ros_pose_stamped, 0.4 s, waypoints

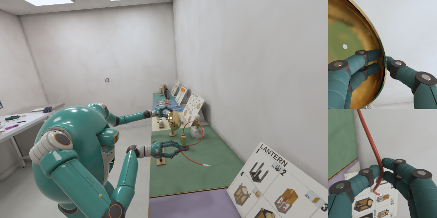R 518 -60 199, 99 9 -10, 9 4 99, 1, tips 0 -11 147, 12 7 148, -12 7 148. L 534 451 237, 92 -36 13, -13 4 99, 1, tips 0 8 144, 12 -10 146, -12 -10 145. Base. Camera 453 -738 643, 1 95 -30, 99 -5 -10
right_pose: {position: {x: 0.5185, y: -0.0600, z: 0.1986}, orientation: {x: 0.490, y: 0.555, z: 0.489, w: 0.461}}
right_gripper: {position: 0.0009}
right_thumb: {thumb_x: 0.0000, thumb_y: -0.0111, thumb_z: 0.1472}
right_index: {index_x: 0.0115, index_y: 0.0068, index_z: 0.1479}
right_middle: {middle_x: -0.0115, middle_y: 0.0069, middle_z: 0.1485}
left_pose: {position: {x: 0.5344, y: 0.4513, z: 0.2373}, orientation: {x: 0.546, y: 0.368, z: 0.429, w: 0.619}}
left_gripper: {position: 0.0011}
left_thumb: {thumb_x: 0.0000, thumb_y: 0.0083, thumb_z: 0.1443}
left_index: {index_x: 0.0115, index_y: -0.0096, index_z: 0.1457}
left_middle: {middle_x: -0.0115, middle_y: -0.0102, middle_z: 0.1453}
base: {forward: 0.0000, left: 0.0000, turn_left: 0.000}

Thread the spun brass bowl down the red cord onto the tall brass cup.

right_pose: {position: {x: 0.5185, y: -0.0603, z: 0.1990}, orientation: {x: 0.487, y: 0.553, z: 0.491, w: 0.465}}
right_gripper: {position: 0.0000}
right_thumb: {thumb_x: 0.0000, thumb_y: -0.0004, thumb_z: 0.1425}
right_index: {index_x: 0.0115, index_y: -0.0013, index_z: 0.1445}
right_middle: {middle_x: -0.0115, middle_y: -0.0025, middle_z: 0.1450}
left_pose: {position: {x: 0.5292, y: 0.4060, z: 0.3181}, orientation: {x: 0.605, y: 0.343, z: 0.364, w: 0.620}}
left_gripper: {position: 0.0000}
left_thumb: {thumb_x: 0.0000, thumb_y: 0.0003, thumb_z: 0.1403}
left_index: {index_x: 0.0115, index_y: -0.0035, index_z: 0.1436}
left_middle: {middle_x: -0.0115, middle_y: -0.0052, middle_z: 0.1432}
base: {forward: -0.0002, left: 0.0003, turn_left: 0.000}
